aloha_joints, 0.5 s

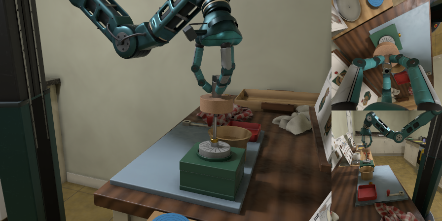R joints 32 43 86 -26 -97 -147, 509 -326 257, 1 1 -100, -24 97 1, 15, tips 0 -15 151, 14 8 152, -14 8 152. Torso joints 825. Base. Camera 411 -966 380, -3 96 -27, 100 2 -2
[0.564, 0.750, 1.493, -0.452, -1.687, -2.561, 0.10, 0.000, -0.015, 0.151, 0.014, 0.008, 0.152, -0.014, 0.008, 0.152, 0.825, 0.000, 0.000, 0.000]

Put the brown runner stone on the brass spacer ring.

[0.563, 0.717, 1.473, -0.451, -1.639, -2.537, 0.13, 0.000, 0.011, 0.135, -0.018, -0.010, 0.126, 0.019, -0.012, 0.125, 0.825, 0.000, 0.000, -0.001]
